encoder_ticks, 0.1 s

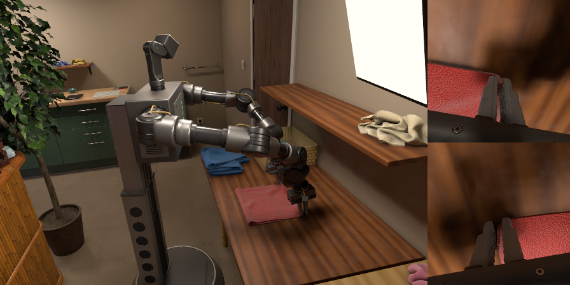R joints 84 9 -125 56 -48 8 43, 666 -177 29, 17 4 -98, -96 -20 -17, 11. L joints 86 -2 -128 64 -53 3 83, 610 77 28, 16 3 -99, 96 21 16, 6. Torso joints 796. Base. Camera 354 -1197 822, -6 92 -40, 100 4 -6
3009,2155,622,2689,1498,2135,2532,11,3029,2029,593,2780,1450,2077,2998,6,796,0,0,2048

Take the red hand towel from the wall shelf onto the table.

3004,2144,618,2662,1498,2149,2523,26,3028,2030,592,2771,1455,2077,2991,27,796,0,0,2048
